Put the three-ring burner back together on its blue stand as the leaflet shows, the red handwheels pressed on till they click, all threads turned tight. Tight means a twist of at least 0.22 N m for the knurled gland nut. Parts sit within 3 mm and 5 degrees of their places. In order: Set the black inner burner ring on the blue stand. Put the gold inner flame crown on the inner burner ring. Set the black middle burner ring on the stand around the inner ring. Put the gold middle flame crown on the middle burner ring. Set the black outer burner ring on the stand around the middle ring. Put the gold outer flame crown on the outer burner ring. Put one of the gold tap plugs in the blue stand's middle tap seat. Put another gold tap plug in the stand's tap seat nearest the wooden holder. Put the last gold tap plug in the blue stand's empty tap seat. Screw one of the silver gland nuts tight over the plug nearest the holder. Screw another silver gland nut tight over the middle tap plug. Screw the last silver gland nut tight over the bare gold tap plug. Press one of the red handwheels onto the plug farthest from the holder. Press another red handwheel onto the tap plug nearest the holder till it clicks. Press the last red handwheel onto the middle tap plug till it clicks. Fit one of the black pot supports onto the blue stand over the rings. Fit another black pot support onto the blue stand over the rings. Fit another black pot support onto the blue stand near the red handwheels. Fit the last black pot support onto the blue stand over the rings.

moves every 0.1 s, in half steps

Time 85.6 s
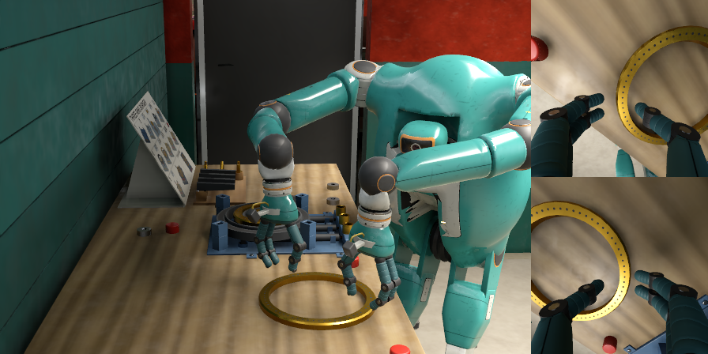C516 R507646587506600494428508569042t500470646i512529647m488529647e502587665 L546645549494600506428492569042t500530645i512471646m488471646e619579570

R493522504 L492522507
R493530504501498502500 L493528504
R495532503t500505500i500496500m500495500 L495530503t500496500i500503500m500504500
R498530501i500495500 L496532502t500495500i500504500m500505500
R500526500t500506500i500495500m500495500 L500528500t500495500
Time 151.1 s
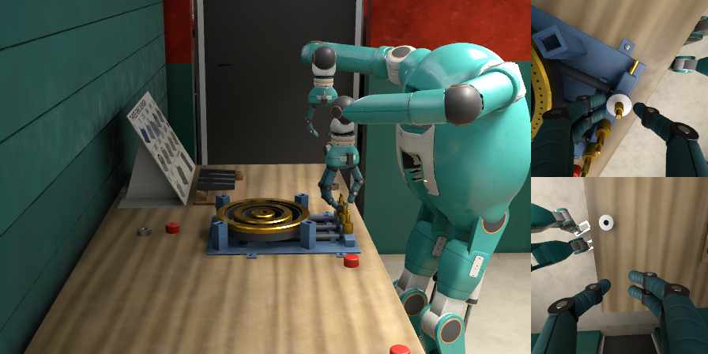C516 R543621785500600500400500497024t500479646i512520646m488519647e542568860 L548641680501600500591500542038t500528645i512473646m488473647e609573639

L499500503503388501500
L498500501500388500500
L499500498500390500500e500496500
L500500500500390500500
L500500500500390500500
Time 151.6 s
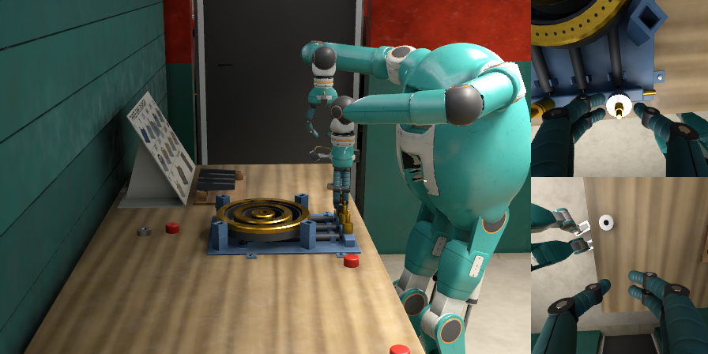C516 R543621785500600500400500497024t500479646i512520646m488519647e542568860 L548641680500600501502499600038t500528645i512473646m488473647e609573638

L498500501500390500500
L498500501500390500500
L500500500500388500500
L499500498500388500500e500496500
L499500498500390500500
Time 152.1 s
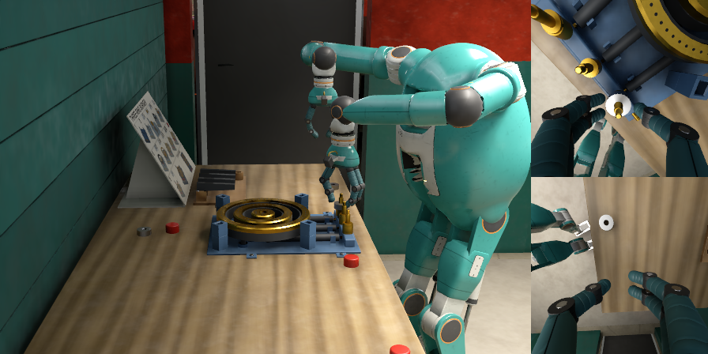C516 R543622785500600500400500497024t500479646i512520646m488519647e542568860 L548641680499600500416500554038t500528645i512473646m488473647e609573639

L499500498500390500500
L500500500502390499500
L500500500502390499500
L500500500500388500500
L501500497500388500500e500496500
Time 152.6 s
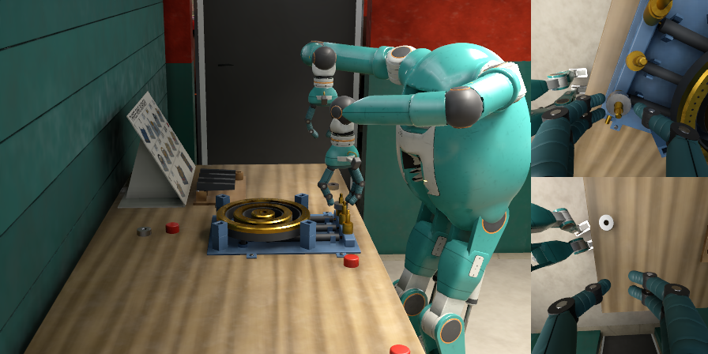C516 R543622785500600500400500497024t500479646i512520646m488519647e542568860 L548641680499600500410500456038t500528645i512473646m488473647e609574639

L501500497500390500500
L502500499500390500500
L501500502500390500500
L500500500502390499500
L502502499502390499500t500497500i500503500m500504500
